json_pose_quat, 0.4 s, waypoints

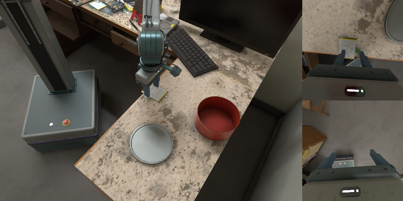R 724 -240 140, 0 0 -100, 0 -100 0, 110. L 421 547 45, -2 2 -100, 71 -70 -3, 46. Camera 886 473 642, -57 9 -82, 15 99 1
{"right": {"position": [0.724, -0.240, 0.140], "rotation": [0.001, 1.000, 0.000, -0.001], "gripper": 0.110}, "left": {"position": [0.421, 0.547, 0.045], "rotation": [0.013, -0.923, -0.386, 0.005], "gripper": 0.046}}

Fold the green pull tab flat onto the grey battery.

{"right": {"position": [0.725, -0.240, 0.139], "rotation": [0.001, 1.000, 0.000, 0.000]}, "left": {"position": [0.426, 0.541, 0.007], "rotation": [0.015, -0.922, -0.388, 0.004]}}
